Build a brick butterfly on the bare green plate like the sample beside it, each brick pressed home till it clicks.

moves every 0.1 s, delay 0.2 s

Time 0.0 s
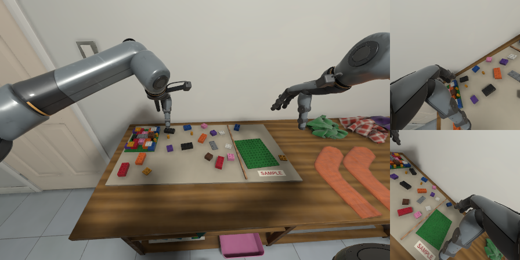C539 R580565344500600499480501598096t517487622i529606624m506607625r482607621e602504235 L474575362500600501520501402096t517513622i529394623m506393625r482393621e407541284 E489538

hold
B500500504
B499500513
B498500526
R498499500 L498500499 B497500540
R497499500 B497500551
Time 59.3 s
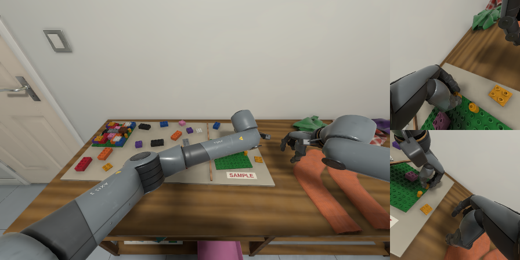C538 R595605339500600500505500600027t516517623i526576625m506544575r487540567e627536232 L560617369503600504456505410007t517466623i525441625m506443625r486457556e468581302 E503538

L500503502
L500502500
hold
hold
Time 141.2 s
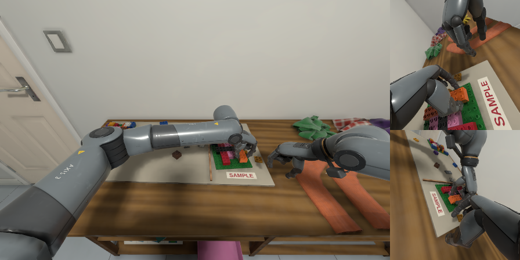C538 R577605322500600500441500581026t517517624i526576626m506544575r487540566e622526225 L554614348500600501404500471016t516476623i525434625m506455564r487458557e446565309 E503538

hold
Lt503493499r500499499
hold
hold
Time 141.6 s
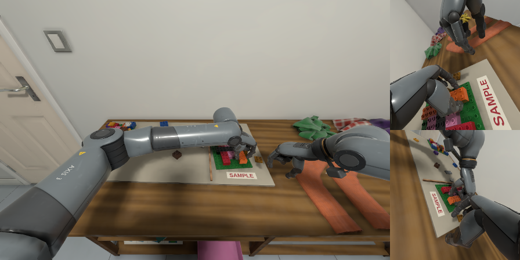C538 R577605322500600500441500581026t517517624i526576626m506544575r487540566e622526225 L554615348500600501404501471016t516476623i525434625m506455564r487458557e446567309 E503538

hold
L500500500
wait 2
L498502503501501500500
L496503504502501501500
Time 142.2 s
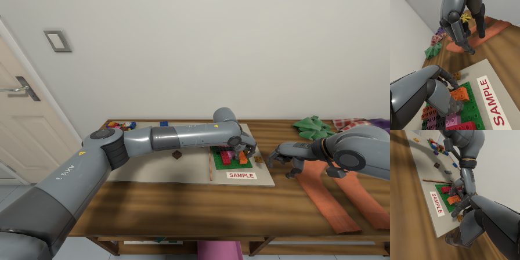C538 R577605322500600500441500581026t517517624i526576626m506544575r487540566e622526225 L554615348501600501404501471016t518477623i525433625m506455564r486457556e446567309 E503538

L496503503t500493499i499507498
L498503501
L499503500500501500500
L500502500
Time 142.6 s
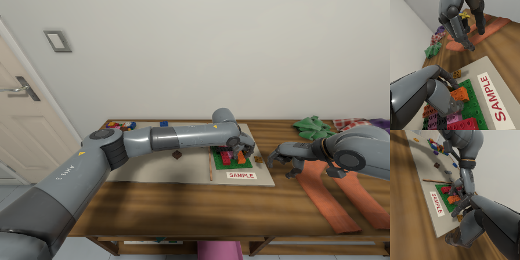C538 R577605322500600500441500581026t517517624i526576626m506544575r487540566e622526225 L552616349500600502404500472016t517477623i525434625m506455564r486457556e445567309 E503538

L500502500
L500502500
hold
hold
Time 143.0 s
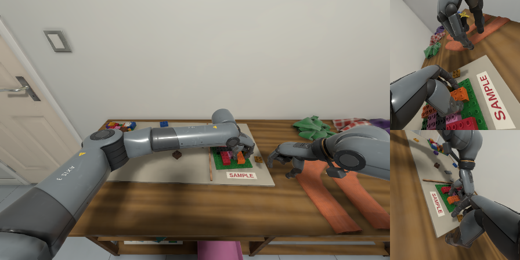C538 R577605322500600500441500581026t517517624i526576626m506544575r487540566e622526225 L552617349500600503404500473016t517477624i525434625m506455564r486457556e445567309 E503538

hold
L500499500
L500497500
L500498500500499500500
hold
L500501500
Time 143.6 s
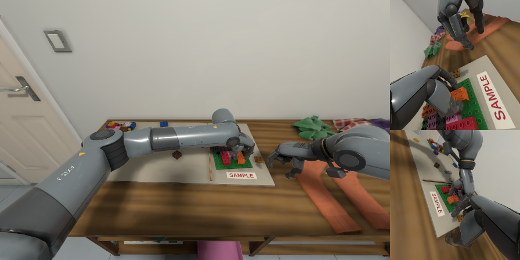C538 R577605322500600500441500581026t517517624i526576626m506544575r487540566e622526225 L552616349499600502404500473016t517477624i525434625m506455564r486457556e445567309 E503538

L500502500
hold
L500502500
hold
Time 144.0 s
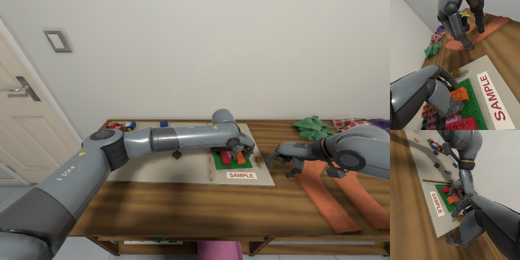C538 R577605322500600500441500581026t517517624i526576626m506544575r487540566e622526225 L552617349499600502404500472016t517477624i525434625m506455564r486457556e445567309 E503538

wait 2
L500502500t501485496i499513496m500501501r500501502
L500503500t502474492i498523491
L500505500t504469489i498528488r500500501
L500506501t504469489i498529487
L499508501m500499499
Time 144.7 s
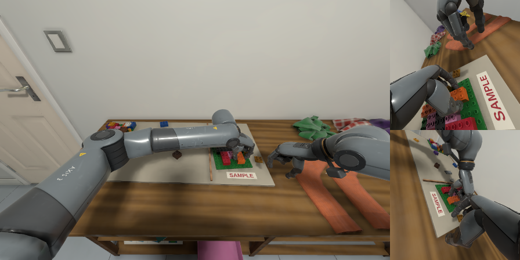C538 R578605322500600500441500581026t517517624i526576626m506544575r487540566e622526225 L552617349500600503404500472014t516475623i525435625m506456565r487458558e446568309 E503538

L499511501r500500499
L499512502
L498513503
L498516503500500501500
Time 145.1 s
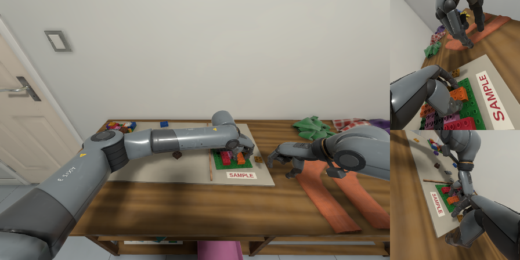C538 R578605322500600500441500581026t517517624i526576626m506544575r487540566e623526225 L552618349500600503404501472014t516475623i525435624m506455564r486457557e446568310 E503538

L497518503
L498518503
L498517503t503477494i498522492
L498512502t501492499i499508498
